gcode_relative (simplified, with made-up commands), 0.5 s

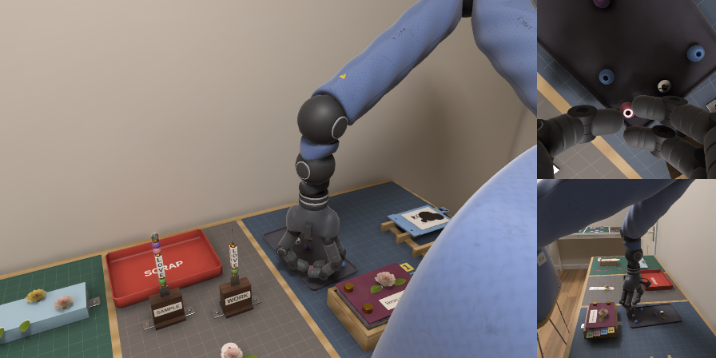R 526 -70 27, 0 0 -100, -72 -69 0, 3, tips 0 -14 158, 15 14 161, -15 8 159. Camera -28 330 609, 78 -42 -46, -48 -88 -1

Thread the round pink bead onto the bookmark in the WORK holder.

G91 G1 X-0.8 Y0.2 Z4.8 A0.0 B0.0 C0.0 S0.1
